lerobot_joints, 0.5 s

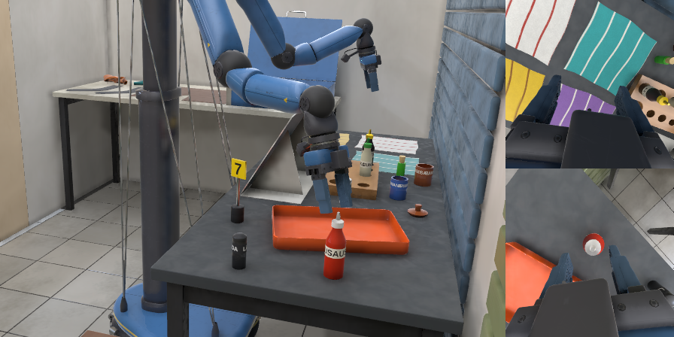R joints 38 29 61 1 -70 -3, 557 -587 162, 28 -20 -94, -58 -82 0, 54. L joints 27 25 92 3 -102 -12, 570 448 282, 25 6 -97, 24 -97 0, 79. Torso joints 841. Base. Camera 650 -1685 568, -24 93 -29, 97 26 4
{"right_j1.pos": 38.2, "right_j2.pos": 29.3, "right_j3.pos": 61.1, "right_j4.pos": 0.9, "right_j5.pos": -70.0, "right_j6.pos": -3.1, "right_grip.pos": 58, "left_j1.pos": 26.7, "left_j2.pos": 24.6, "left_j3.pos": 91.7, "left_j4.pos": 3.4, "left_j5.pos": -101.6, "left_j6.pos": -11.6, "left_grip.pos": 84, "t1.pos": 841.2, "forward.pos": 0.0, "left.pos": 0.0, "turn_left.pos": 0.0}

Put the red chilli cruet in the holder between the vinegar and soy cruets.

{"right_j1.pos": 38.3, "right_j2.pos": 29.5, "right_j3.pos": 60.5, "right_j4.pos": 0.9, "right_j5.pos": -69.7, "right_j6.pos": -3.2, "right_grip.pos": 58, "left_j1.pos": 26.7, "left_j2.pos": 24.6, "left_j3.pos": 91.7, "left_j4.pos": 3.4, "left_j5.pos": -101.6, "left_j6.pos": -11.6, "left_grip.pos": 84, "t1.pos": 841.2, "forward.pos": 0.1, "left.pos": -0.2, "turn_left.pos": 0.0}
